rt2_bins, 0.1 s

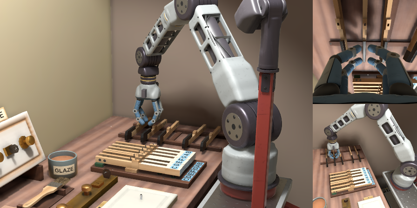R 771 -368 85, 0 0 -100, -100 -4 0, 14, tips 19 -15 146, 18 15 146, -18 14 146, -18 -15 147. Camera 11 1376 708, 37 -89 -28, -92 -39 1

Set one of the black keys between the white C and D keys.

0 128 128 126 128 128 128 226 128 128 128 128 128 128 128 128 128 128 128 128
